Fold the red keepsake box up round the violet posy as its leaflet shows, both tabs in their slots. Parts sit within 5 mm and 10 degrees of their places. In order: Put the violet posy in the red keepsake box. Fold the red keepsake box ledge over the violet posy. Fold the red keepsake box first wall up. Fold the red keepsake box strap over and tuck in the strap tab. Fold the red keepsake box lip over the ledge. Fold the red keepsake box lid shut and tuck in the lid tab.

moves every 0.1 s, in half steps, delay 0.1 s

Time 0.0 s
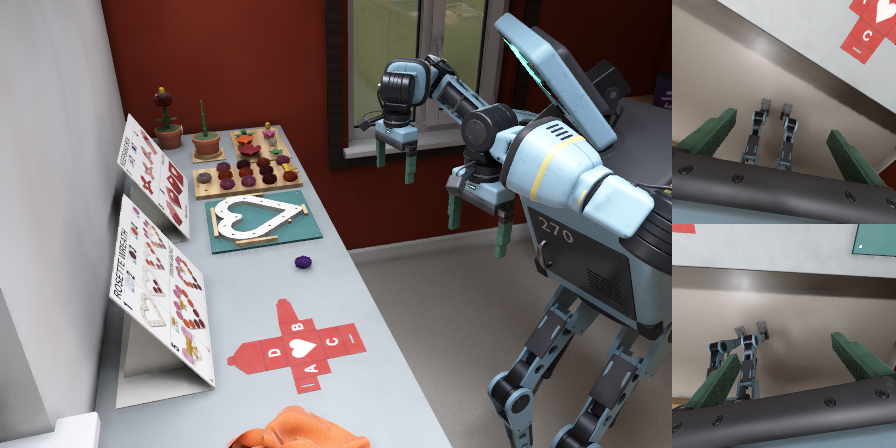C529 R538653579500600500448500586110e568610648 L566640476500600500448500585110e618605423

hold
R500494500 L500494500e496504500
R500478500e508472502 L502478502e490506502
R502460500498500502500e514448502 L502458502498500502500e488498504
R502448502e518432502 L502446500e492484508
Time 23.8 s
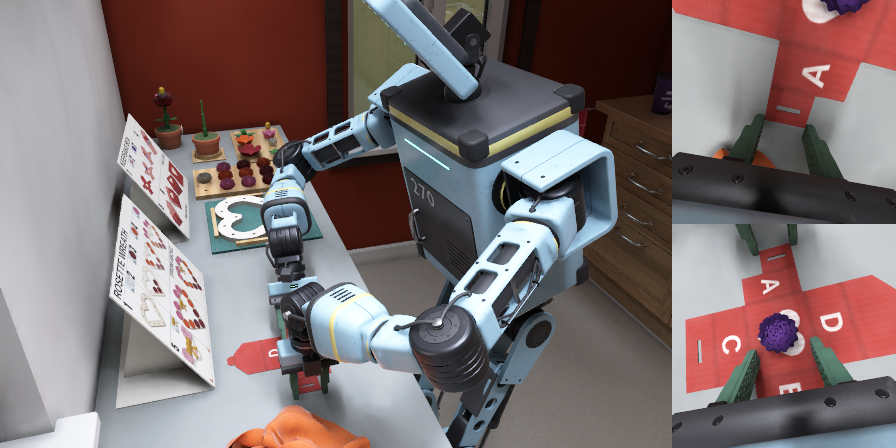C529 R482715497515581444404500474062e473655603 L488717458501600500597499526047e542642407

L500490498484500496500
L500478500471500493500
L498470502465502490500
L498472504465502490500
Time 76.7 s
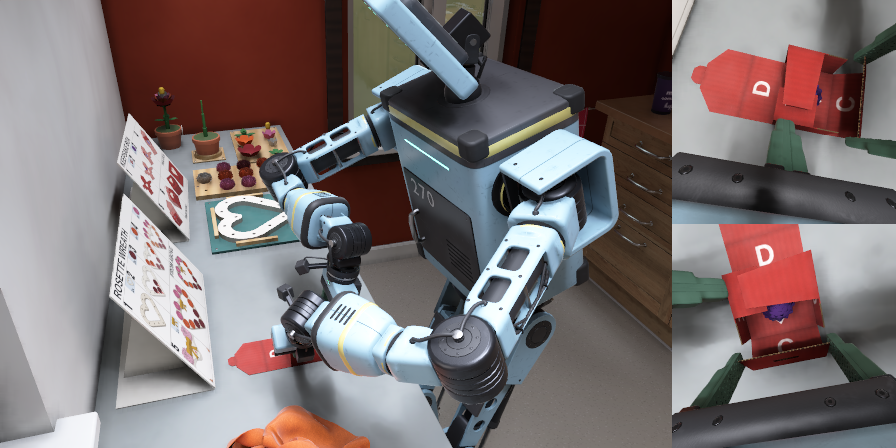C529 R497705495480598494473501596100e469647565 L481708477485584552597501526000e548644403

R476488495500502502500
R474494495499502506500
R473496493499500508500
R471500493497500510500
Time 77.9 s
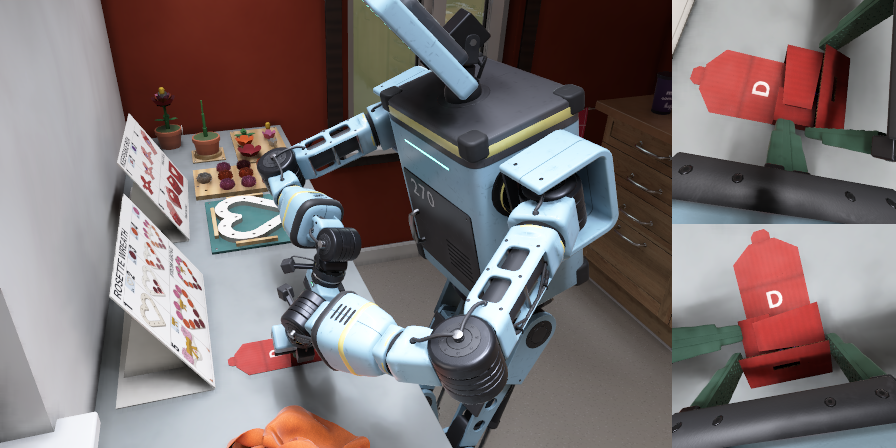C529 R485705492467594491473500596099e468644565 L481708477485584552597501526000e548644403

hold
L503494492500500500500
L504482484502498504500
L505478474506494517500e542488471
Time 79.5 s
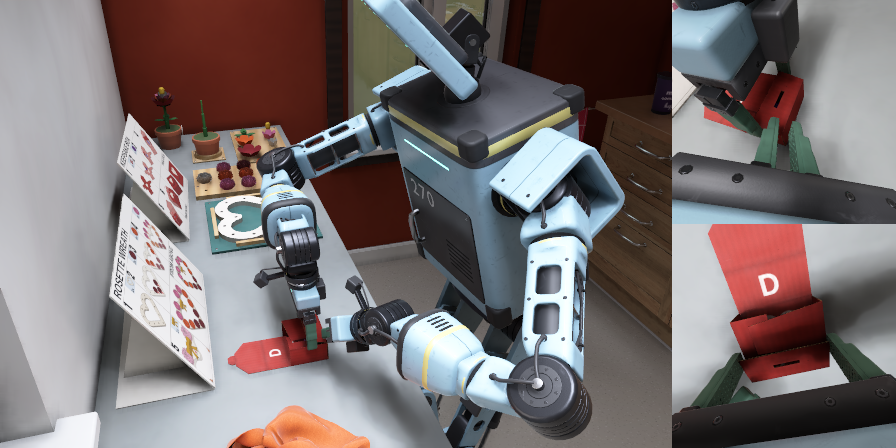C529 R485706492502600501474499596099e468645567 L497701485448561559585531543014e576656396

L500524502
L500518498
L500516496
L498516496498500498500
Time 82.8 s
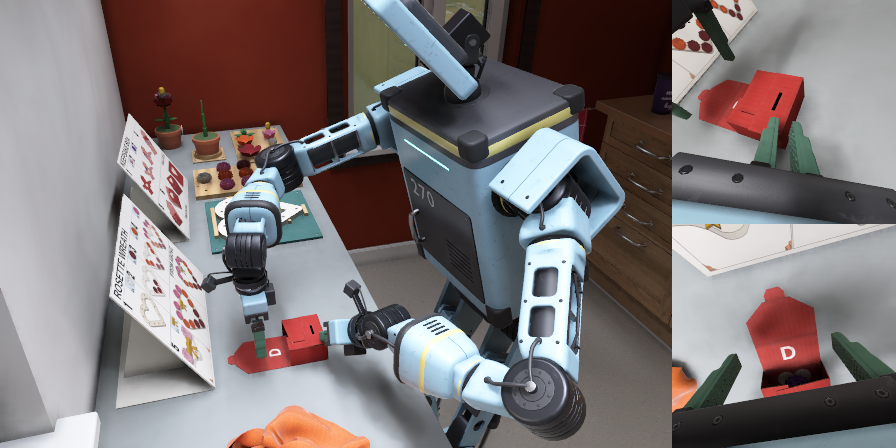C529 R457705485501600501474500596110e467640561 L496704486447560560585531543015e576658397

R473522493
hold
R500500500
hold
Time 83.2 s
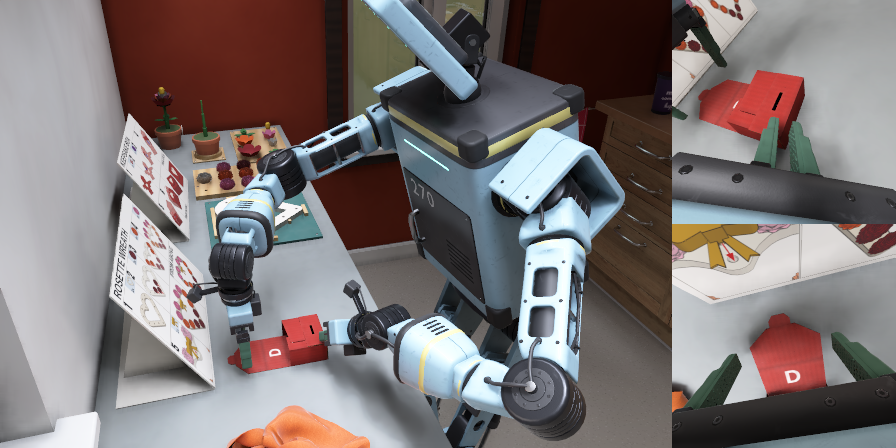C529 R452709483500600500473500596110e469641557 L496704486447560560585532543015e576658397

R500510500
R498526500500502500500 L502510500
R498534500 L502512500
R500530500
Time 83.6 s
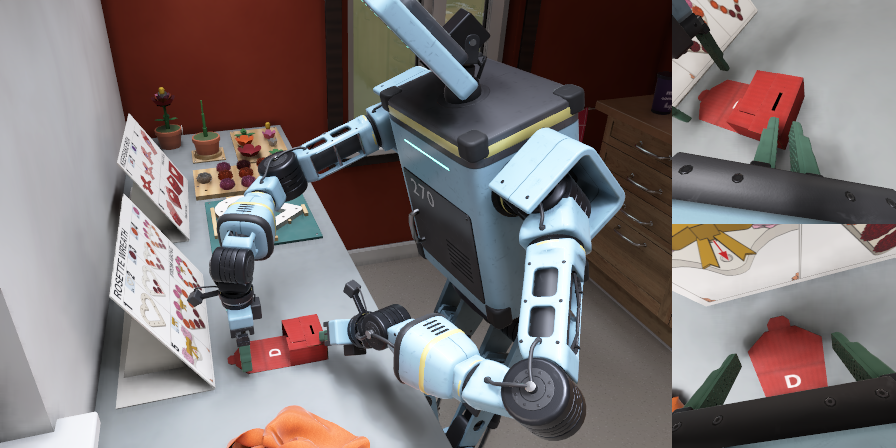C529 R452712483500600500474500597110e470643557 L496704486447560560584532543015e576658397

R500524500
R498522500
R498516500
R500510500
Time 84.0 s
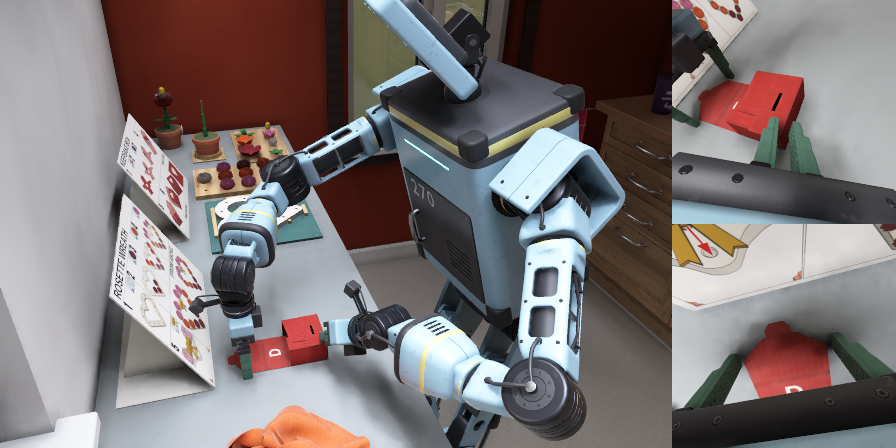C529 R452717483500600500474500597109e471645556 L496704486447560560584532543015e576658397

L500512498
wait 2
R500508502500500500485
R500506500
hold
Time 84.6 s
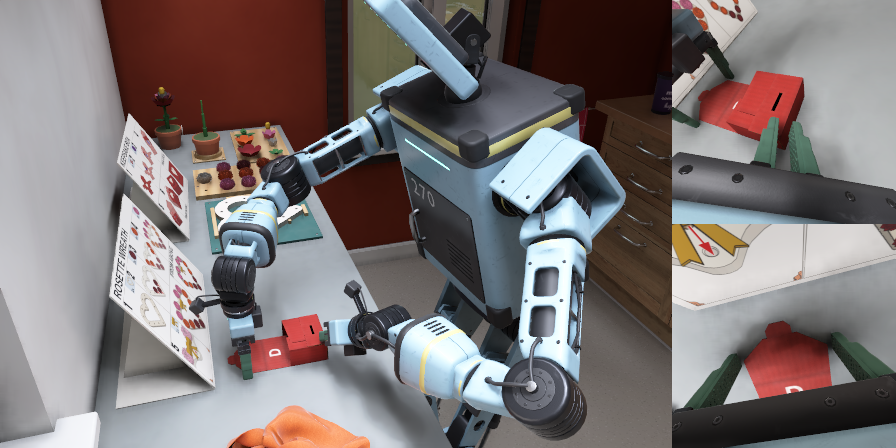C529 R452717483499600500474500597107e471645556 L496704486447560560584532543015e576658397

R498504500
hold
R500502500500500502500
R500492500496500514500
R500478500493500529500
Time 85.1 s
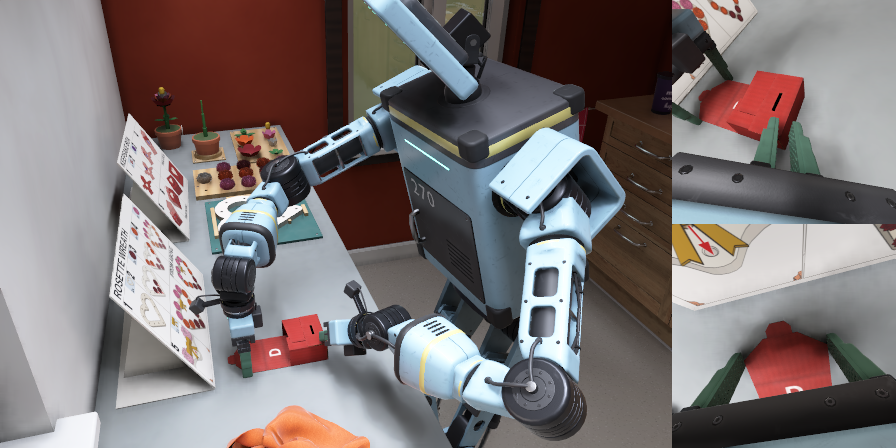C529 R452717483499600500474500597099e471646556 L496704486447560560584532543015e576658397

R502468500490500535500e482478532
R504470500490500535500
R506472501492500535500
R508474501492500535500
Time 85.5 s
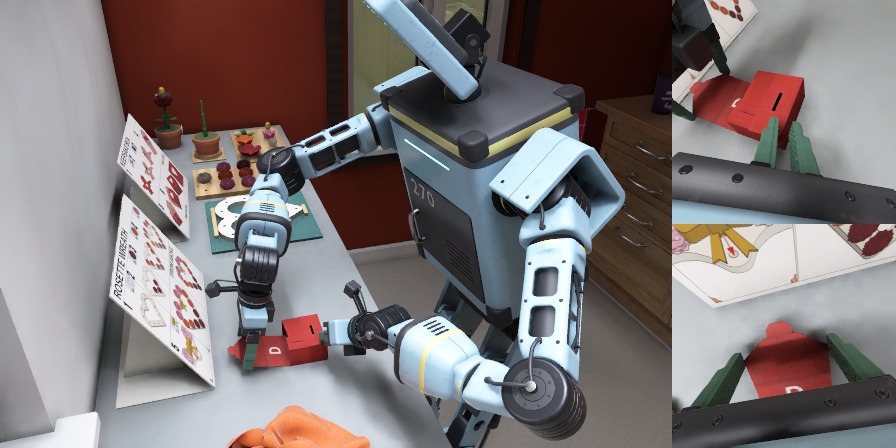C529 R452711483475596493474500597099e468642563 L496704486447560560584532543015e576658397

R510474503492500535500
R510476503492500531500
R506486501494500519500
R502496500
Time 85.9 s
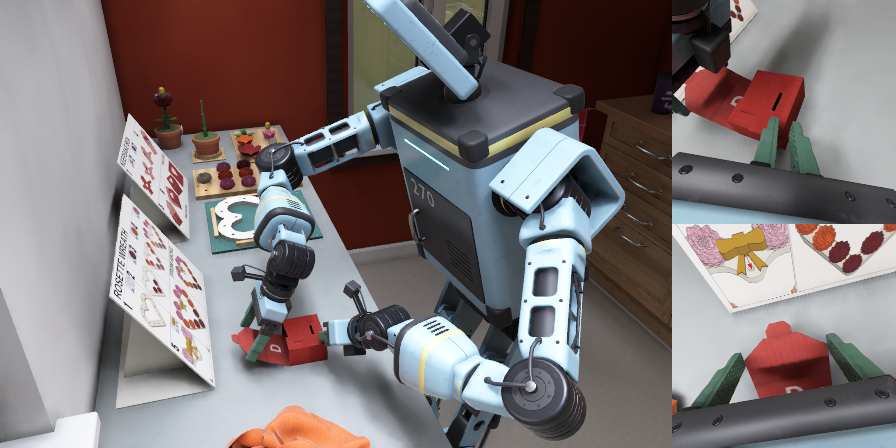C529 R454706484450586487474500597099e467641565 L496704486447560560584532543015e576658397

hold
R498504500503500494511
R494514499509500477500e501494494
R492526499513500459500e501494490
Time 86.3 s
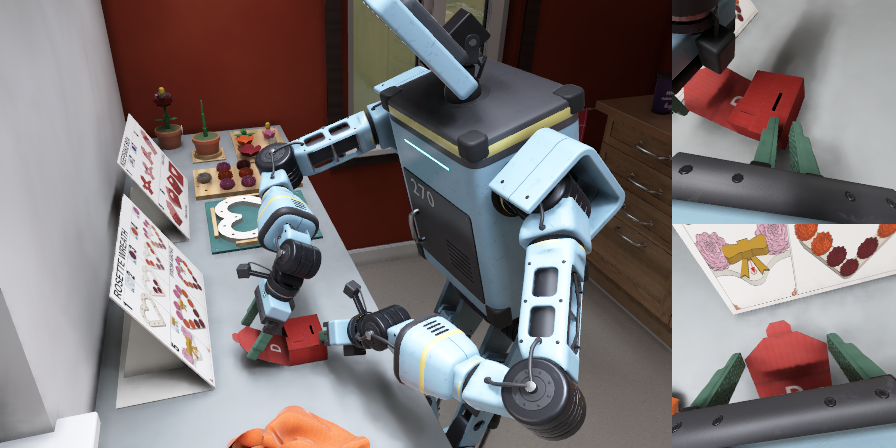C529 R454705484449585486474500597107e467641565 L496704486447560560584532543015e576658397

R492528497512500449500
R496528498513500445500
R498524498514500447500
R498522498514500449500
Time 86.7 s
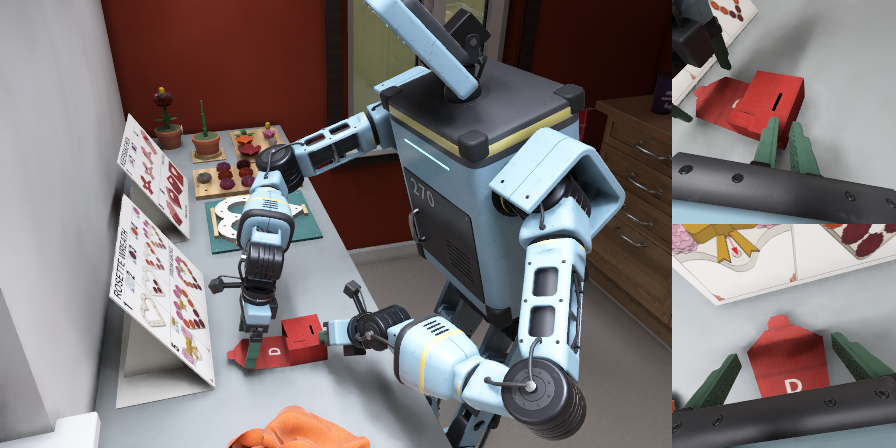C529 R453711484480598495474500597110e468642562 L496704486447560560584532543015e576658397

R498520498512500453500
R498518500509500459500
R498514500508500467500
R498506500504500480500
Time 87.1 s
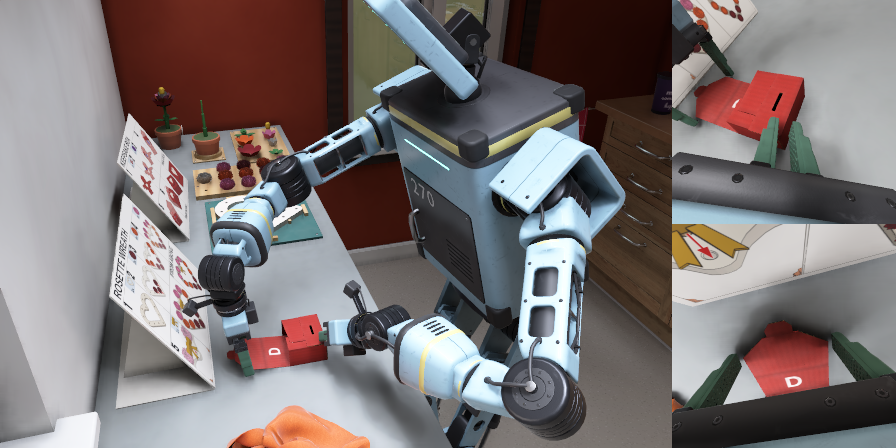C529 R453715483515599504474500597110e473644551 L496704486447560560584532543015e576658397

R500502500
hold
hold
hold
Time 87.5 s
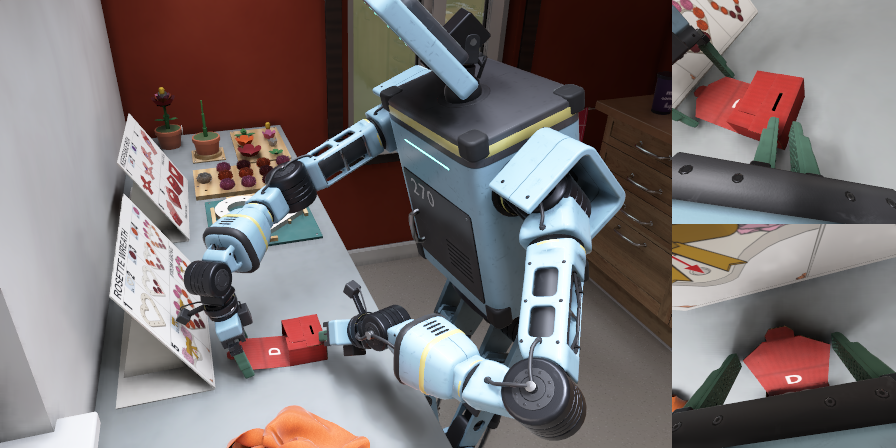C529 R453715483524597506474501597110e475644546 L496704486447560560584532543015e576658397

R496502502
R494504503
hold
hold
